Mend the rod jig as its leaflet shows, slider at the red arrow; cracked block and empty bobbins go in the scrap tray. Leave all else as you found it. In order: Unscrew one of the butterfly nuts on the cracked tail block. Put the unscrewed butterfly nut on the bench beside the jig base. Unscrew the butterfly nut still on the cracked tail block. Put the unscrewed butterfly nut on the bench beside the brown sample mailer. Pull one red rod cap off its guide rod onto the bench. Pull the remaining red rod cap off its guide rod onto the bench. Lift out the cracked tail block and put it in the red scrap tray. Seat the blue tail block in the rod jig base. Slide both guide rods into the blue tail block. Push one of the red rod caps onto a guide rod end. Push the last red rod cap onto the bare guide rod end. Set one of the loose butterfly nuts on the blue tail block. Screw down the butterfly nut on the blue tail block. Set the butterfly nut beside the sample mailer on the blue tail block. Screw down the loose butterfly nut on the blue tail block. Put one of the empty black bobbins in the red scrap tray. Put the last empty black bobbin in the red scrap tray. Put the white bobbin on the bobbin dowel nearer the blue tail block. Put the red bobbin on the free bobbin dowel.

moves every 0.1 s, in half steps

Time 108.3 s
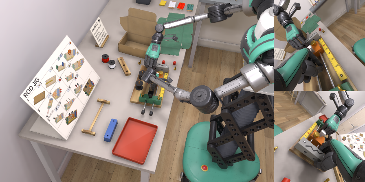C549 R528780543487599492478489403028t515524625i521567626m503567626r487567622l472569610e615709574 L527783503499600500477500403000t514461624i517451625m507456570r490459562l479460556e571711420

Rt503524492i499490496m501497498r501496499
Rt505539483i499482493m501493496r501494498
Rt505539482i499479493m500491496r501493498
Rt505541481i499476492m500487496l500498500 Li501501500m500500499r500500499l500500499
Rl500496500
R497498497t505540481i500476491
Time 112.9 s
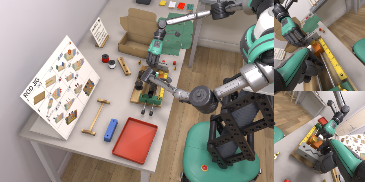C549 R532772542487599492478489403045t515517625i521577626m504577625r487577622l472579610e620708580 L527783503500600500477500403000t515461624i517450625m507456568r490458561l479460555e571711420

R536502492 L505518498
R522502494500500500500 L503520497
L503520497
hold
hold
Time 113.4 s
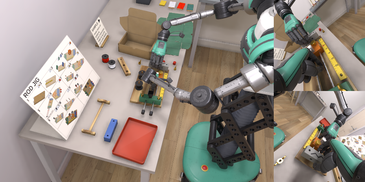C549 R537773541487599492478489403045t515517625i521577626m504577625r487577622l472579610e625709583 L527783503499600500477500403000t514461624i517450625m507456568r490458561l479460555e571711420

hold
R499500502
Rt500506500i500495500m500496500r500495500l501498499
Rt500512500i500489500m500490500r500489500l501492499
Rt500513500i500487500m500488500r500487500l500489500
Rt500504499i500497499m500499499r500494500l500492500
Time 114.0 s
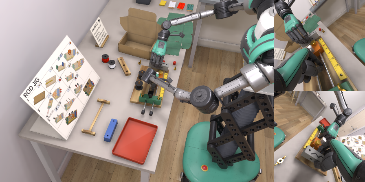C549 R537772541487599492478489403031t515524625i521569626m504570625r487570622l473574609e625709583 L527783503499600500477500403000t514461624i517450625m507456568r490458561l479460555e571711420

Rt501515496i499495498m500500499r500496499
Rt503532488i499487495m500496497r500498499
Rt505542481i499480493m500491497r501496498
Rt505540481r501493498
Rt505541481i499477492m500488497r501491497l500497500
R496498498r501492498
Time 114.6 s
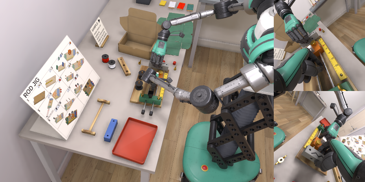C549 R537773542487599492478490403025t515528624i521567625m504568624r487569622l473567609e625709583 L527783503499600500477500403000t514461624i517450625m507456568r490458561l479460555e571711420

R496496498
R496496498t505540481i500479492m501490496
R496494498t504538483i500480493
R496490498t504536485i500481494m500491497
R496484498t504535485i500482494m500492497r500494498
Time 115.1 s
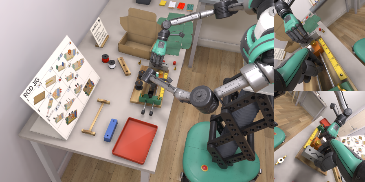C549 R537772541487599492478490403026t515527624i521567625m505567625r488568622l473565609e625709583 L527783503499600500477500403000t514461624i517450625m507456568r490458561l479460555e571711419

R496482498
R496478498t503533487i499483495
R496478498t503532487i499484495m500493497
R496478500t502531488
R497470501t502530489i499484495
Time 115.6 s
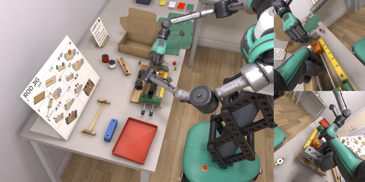C549 R537770541488599492478490403026t516527624i522567625m504568625r487568622l473565609e625708584 L527782503499600500477500403000t515462624i517451625m507456568r490458561l479460555e571711419

R499492502500500500500 L498500499500500500500
Rt503530489i499484495r501495499 L498504499
Rm500492498
hold
R502496501
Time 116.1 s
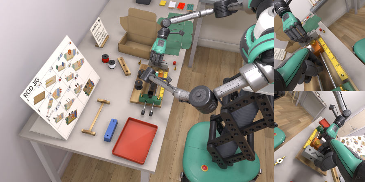C549 R537769541488599493479490403026t516527624i521568626m504568625r488569622l473565609e625708584 L527782503500600500477500403000t515461624i517451625m507456568r490458561l479460555e571711419

hold
R500490500
hold
hold
hold
Rt502528489i499485495
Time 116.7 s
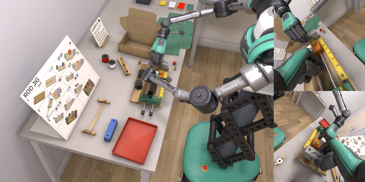C549 R537769541488599493479490403026t516527624i521568626m504568625r488569622l473565609e625708584 L527782503499600501477501403000t515461624i517451625m507456568r490458561l479460555e571711419

R500504500t501514496i500493498m500496499r500497499
Rt500499500i501500500m500500501r500501500
Ri500501500m500501500l500501500
Rt500499500i500502500m500502500r500502500l500502500
Ri500503500m500503499r500503500l500503500
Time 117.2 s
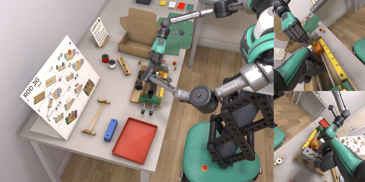C549 R536769541487599492478490403031t516524625i521569626m504570626r488570622l472566609e625708584 L527783503499600500477500403000t515461624i517450625m507456568r490458561l479460555e571711419

Rt500498500i500504500m500504500r500504500l500504500
Rt500491500i500508500m500509500r500508500l500512500
Rt500490499i499506500m500506500r500506499
R502500501t500494500m500503500r500503499
Rt500499500
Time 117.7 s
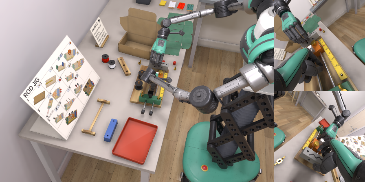C549 R537769541488599492478490403047t515515624i521577626m504577625r488577621l472579609e625708584 L527783503499600500477500403000t515461624i517450625m507456568r490458561l479460555e571711419

R512504497t500502500m500499500 L503502499
R527514492 L503508497
R539518491 L503514497
R541514492500502500500 L505518498498500499500
R527508494 L505520498
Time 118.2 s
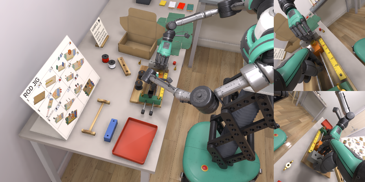C549 R544772539487599493478490403045t515517624i521577626m504577625r488577621l472579609e631709587 L527783503499600500477500403000t514461624i517450625m507456568r490458561l479460555e571711420

hold
R499502502498500499500 L503520497
hold
hold
R497504501
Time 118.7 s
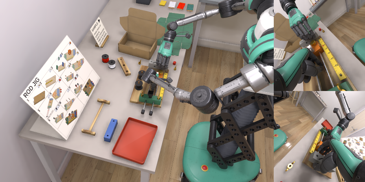C549 R546773539487599492477489403045t515517624i521577626m504577625r488577621l472579609e632709587 L527783503499600500477500403000t514461624i517450625m507456568r490458561l479460555e571711420

R497510501
R497512501
hold
hold
Ri500499500m500499500l500499500
Rt500506500i500493500m500493500r500494500l500493500
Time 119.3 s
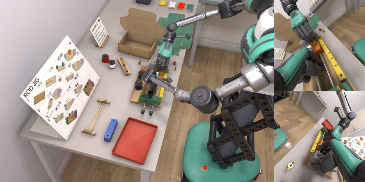C549 R545774539487599492477489403044t515517624i521576626m504576625r488577621l472578609e632710587 L527783503499600500477500403000t514461624i517450625m507456568r490458561l479460555e571711420

Rt500511500i500487500m500488500r500488500l500488500
Rt500511500i500488500m500489500r500488500l500489500
Rt500509500i500493500m500494500r500495500l500495500
Rt500508498i500495498m500498498l500495500
Rt502525491i500487495m500494496r500496499
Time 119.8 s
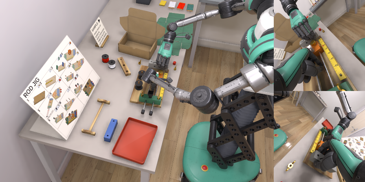C549 R545774539487599492478489403028t515524625i521566626m504567626r487568622l472565609e632710587 L527783503499600500477500403000t514461624i517450625m507456568r490458561l479460555e571711420

Rt504538483i499480492m501489495r500494498
Rt504539483i499478492
Rt504539482i499477491m501488496r501494498
R495498502500498500500t504539482
R493498501499498497500t504538483i500478492m500489496
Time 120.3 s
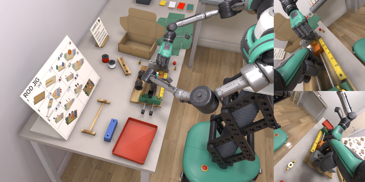C549 R545774539488599492479490403025t516526624i520566625m504567625r488567622l472563609e632710586 L527783503499600500477500403000t514461624i517450625m507456568r490458561l479460555e571711420

R493496501t503534486i500480493
R493492501500500496500t502531488i500481494m500491497r500495499
R493488501499502493500t501529489i500483494r500496499
R493484501498502495500t501527490m500492497l500501500
R495482502t500525491i499484495
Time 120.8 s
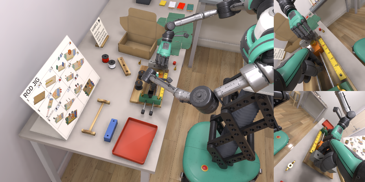C549 R545773539492599491478490403026t517526624i521566626m504567625r487567622l472563609e630710586 L527783503499600500477500403000t514461624i517450625m507456568r490458561l479460555e571711420

R497480501t500524492i499485495m500493497
R497480503t499523492i499486495
R497476503i500486496
R497476503
R497480503t500527491i500484495m501492497
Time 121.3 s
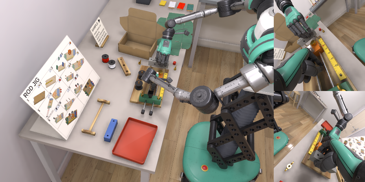C549 R545769539492599491478489403026t517526624i521567626m504567625r487567622l472564609e630708587 L527783503499600500477500403000t514461624i517450625m507456568r490458561l479460555e571711420

R497482501t500528490i499483494
R499488502t500529489r501495499
R500492500499500497500i499483494
R500490500t501531488i500482494m500491497
R500490500r500494498
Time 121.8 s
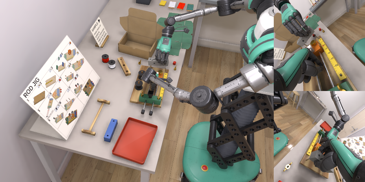C549 R544765540492599491478489403026t515526624i521566625m504567625r488567622l472564609e630707588 L527783503499600500477500403000t514461624i517450625m507456568r490458561l479460555e571711420

R500488500
R503486499
hold
R503494499t502529490i499484495
hold
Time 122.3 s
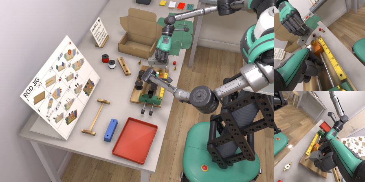C549 R544764540493599491478489403026t515525624i521566625m504567626r487567622l472564609e630707588 L527783503499600500477500403000t515461624i517450625m507456568r490458561l479460555e571711420

Rt502528490i499485495m500492497
Rt501527491m500493497
R501498498501500503500t501526491i500486496
R501498498501500507500r501495498
R503498499503500512500
R503498499504500517500
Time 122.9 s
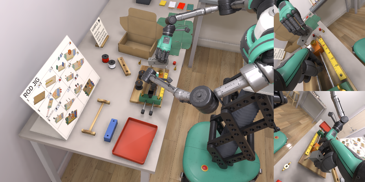C549 R544763540488599492478490403026t515525624i520566625m504567626r488567622l472564609e631707589 L527783503499600500477500403000t515461624i517450625m507456568r490458561l479460555e571711420

R504498500504500517500t502527491i500485496
R507498499505498519500e524494515
R505496498504498517500
R505496498503500512500i500484495m501492497r500498500
R505496498501500507500
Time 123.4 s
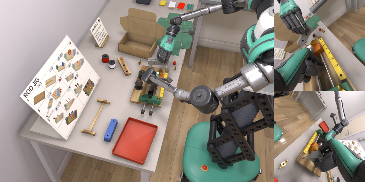C549 R544763540474596495480490403026t515526624i521566626m504567626r488564621l472564609e637706592 L527783503499600500477500403000t515461624i517450625m507456568r490458561l479460555e571711420

hold
Rt502525491i500485495
hold
hold
R503502497
R506506496t503526491i499485495m500491496r500498500
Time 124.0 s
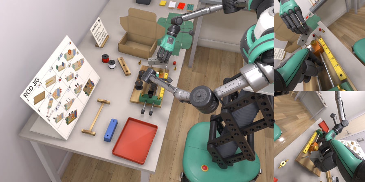C549 R544763540472596496480490403026t514526624i521566625m504567626r488564621l472564609e638706592 L527783503499600500477500403000t515461624i517450625m507456568r490458561l479460555e571711420

R508512497
R508516497
R508518497t504527490r500498499
R507520499
hold
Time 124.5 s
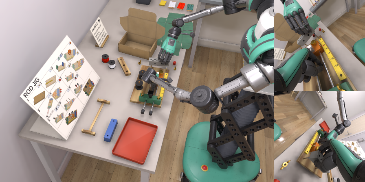C549 R546766539472596495480489403026t515525624i521566625m504567625r487564620l472564609e639707592 L527783503499600500477500403000t514460624i517450625m507456568r490458561l479460555e571711420

R501510503t503528490r500500501
hold
Rt503529490i499483494m500491496r500501501
R497496501500500500500
hold
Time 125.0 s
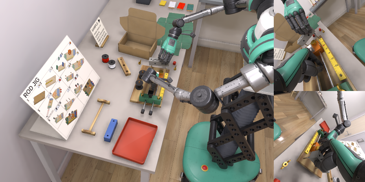C549 R546765539470595495481489402026t515526624i520566626m504567625r487564620l472564609e639707592 L528783503499600500477500403000t514460624i517450625m507456568r490458561l479460555e571711420

hold
hold
hold
R498506499t502516495i500490497m500495498
Rt500502500i500499500m500499500r500500501
Rt500499500i500501500m500501500r500501500l500501500
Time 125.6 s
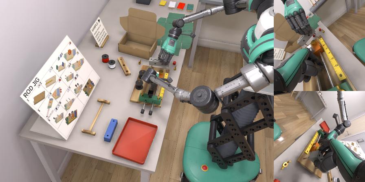C549 R546766539471595495481489402028t516524624i520568626m504568626r487564620l472564609e639707592 L528783503499600500477500403000t514460624i517449625m507456568r490458561l479460555e571711420

Rt500499500i500501500m500501500r500502500l500502500
Rt500499500i500502500m500502500r500503500l500503500
Rt500498500i500502500m500503500r500504500l500503500
Rt500492500i500507500m500507500r500510501l500512500
Ri500507500l500512500
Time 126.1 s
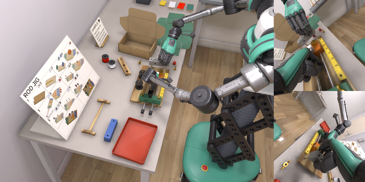C549 R546766539471596495481489402040t516519624i520573626m504574626r487572620l472573609e639707592 L528783503499600500477500403000t514460624i517449625m507456568r490458561l479460555e571711420

Rt499495500r500507501
Rt499499500r500503501
Rr500502501
hold
R488506503500500496500
R471512507498500490500 L500520496
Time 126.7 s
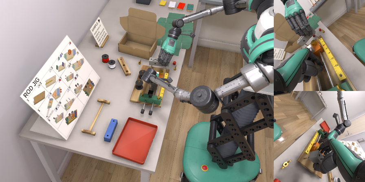C549 R545766539472596495480489402045t515516624i520577626m504576626r487577622l472579609e638707591 L528783503499600500477500403000t514460624i517449625m507456568r490458561l479460555e571711420

R449516512497500486500 L497520497
R427514516496502483500
R426510515496502483500
R440506513497500486500
R461504509500500491500
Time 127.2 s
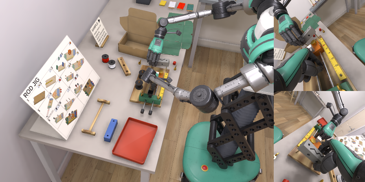C549 R531769542485598492479489403045t515516624i520577626m504576626r487577622l472579609e620708580 L527783503500600500477500403000t515460624i517449625m507456568r490458561l479460555e571711420

R481502505
hold
hold
Rt500502500i501496499m500497499r500498500l500497500
Rt500508500i501491499m500491499r500492500l500492500
